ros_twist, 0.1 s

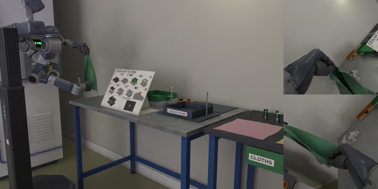R 438 -7 1006, 30 95 0, 95 -30 1, 0, tips 15 44 125, 22 54 127, 6 52 126, -12 47 122, -28 49 109. L 491 23 1233, 50 -28 -82, -71 41 -58, 0, tips 15 -40 126, 22 -51 126, 3 -48 125, -12 -47 122, -27 -49 109. Base. Camera -670 -1839 1270, 68 72 -17, 72 -69 -1

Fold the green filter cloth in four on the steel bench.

right_twist: {linear: {x: -0.004, y: -0.060, z: 0.022}, angular: {x: -0.53, y: -0.05, z: 0.00}}
right_gripper: {position: 0.000}
right_thumb: {thumb_x: 0.000, thumb_y: 0.000, thumb_z: 0.000}
right_index: {index_x: 0.000, index_y: 0.000, index_z: 0.000}
right_middle: {middle_x: 0.000, middle_y: 0.000, middle_z: 0.000}
right_ring: {ring_x: 0.000, ring_y: 0.000, ring_z: 0.000}
right_little: {little_x: 0.000, little_y: 0.000, little_z: 0.000}
left_twist: {linear: {x: -0.020, y: 0.012, z: -0.011}, angular: {x: 0.01, y: 0.09, z: 0.00}}
left_gripper: {position: 0.000}
left_thumb: {thumb_x: 0.000, thumb_y: 0.000, thumb_z: 0.000}
left_index: {index_x: 0.000, index_y: 0.000, index_z: 0.000}
left_middle: {middle_x: 0.000, middle_y: 0.000, middle_z: 0.000}
left_ring: {ring_x: 0.000, ring_y: 0.000, ring_z: 0.000}
left_little: {little_x: 0.000, little_y: 0.000, little_z: 0.000}
cmd_vel: {linear: {x: 0.000, y: 0.000}, angular: {z: 0.00}}
